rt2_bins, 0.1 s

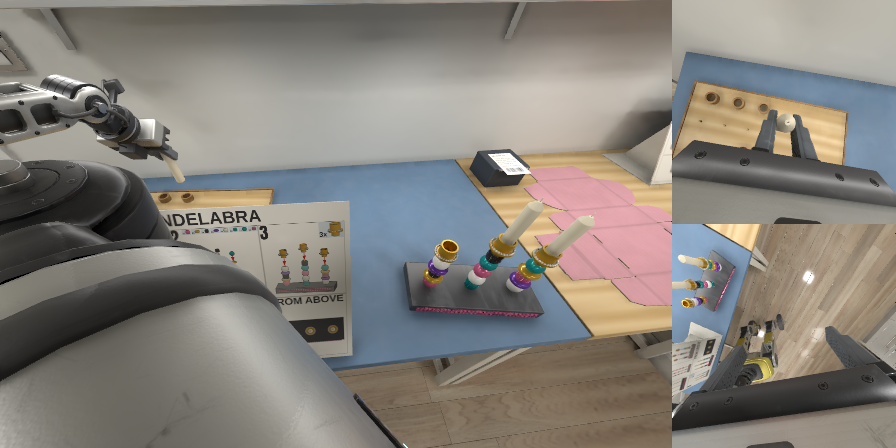R 346 -313 523, 0 0 -100, 0 -100 0, 110. L 184 717 192, 40 41 -82, 71 -70 -1, 20. Base. Head 44 48. Camera 97 55 514, 48 47 -74, 70 -72 0

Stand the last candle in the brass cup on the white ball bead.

0 128 128 128 128 128 128 0 136 114 130 128 128 113 232 128 128 128 128 128
